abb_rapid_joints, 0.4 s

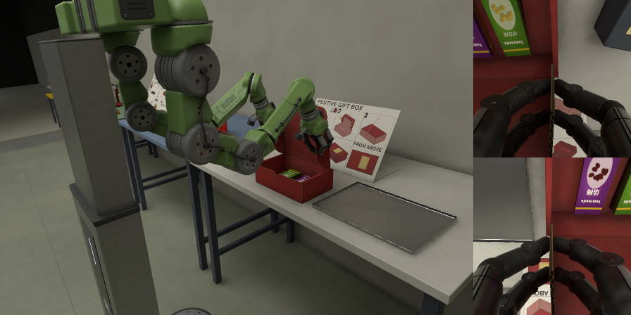R joints -6 -3 52 74 138 119 52, 611 -150 181, 44 2 -90, -5 100 -1, 0, tips 18 -6 145, 18 6 145, -18 7 145, -18 -6 146. L joints -13 5 42 78 133 123 55, 613 91 183, 43 -2 -90, 7 100 1, 0, tips 18 6 146, 18 -6 146, -18 -7 146, -18 6 146. Torso joints 738. Base. Camera -281 -884 598, 54 76 -36, 80 -60 -7
T_ROB_R: MoveAbsJ [-5.9,-2.5,51.8,73.6,137.9,119.2,51.8], vmax, fine, tool0;
T_ROB_R: g_MoveTo 0.0;
T_ROB_R: Set_thumb [18.4,-6.3,145.5];
T_ROB_R: Set_index [18.4,6.3,145.5];
T_ROB_R: Set_middle [-18.4,6.9,145.5];
T_ROB_R: Set_ring [-18.4,-5.8,145.9];
T_ROB_L: MoveAbsJ [-13.4,4.7,41.8,78.1,132.9,122.9,55.2], vmax, fine, tool0;
T_ROB_L: g_MoveTo 0.0;
T_ROB_L: Set_thumb [18.4,6.1,145.8];
T_ROB_L: Set_index [18.4,-6.5,145.8];
T_ROB_L: Set_middle [-18.4,-7.0,145.9];
T_ROB_L: Set_ring [-18.4,5.7,145.5];
Set_torso [737.6];
Set_base [0.0,0.0,0.0];

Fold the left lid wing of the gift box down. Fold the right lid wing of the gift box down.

T_ROB_R: MoveAbsJ [-10.1,-15.0,43.8,91.7,142.5,97.0,73.5], vmax, fine, tool0;
T_ROB_R: Set_thumb [18.4,13.1,134.2];
T_ROB_R: Set_index [18.4,-22.4,127.3];
T_ROB_R: Set_middle [-18.4,-21.6,128.0];
T_ROB_R: Set_ring [-18.4,24.0,127.3];
T_ROB_L: MoveAbsJ [-18.8,-7.0,34.5,94.8,135.5,101.1,78.2], vmax, fine, tool0;
T_ROB_L: Set_thumb [18.4,4.1,144.8];
T_ROB_L: Set_index [18.4,-3.0,144.3];
T_ROB_L: Set_middle [-18.4,-3.5,144.4];
T_ROB_L: Set_ring [-18.4,2.2,144.1];
Set_base [0.1,-0.1,0.0];
